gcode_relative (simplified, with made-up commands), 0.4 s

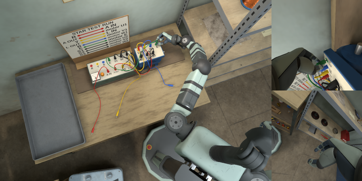R 383 -258 971, -28 -16 -94, 81 49 -33, 17, tips 13 18 104, 13 60 105, 5 36 63, -8 34 56. L 474 565 1001, -67 46 -58, -56 -83 -1, 0, tips 13 -31 104, 13 -51 105, 6 -37 53, -9 -36 47. Base. Camera -114 304 2268, 19 14 -97, 59 -81 0

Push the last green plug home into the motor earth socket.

T1 G91 G1 X-0.1 Y-0.3 Z0.0 A0.0 B0.0 C0.0 S17.5
T2 G91 G1 X1.6 Y2.6 Z0.9 A0.0 B0.0 C0.0 S0.2
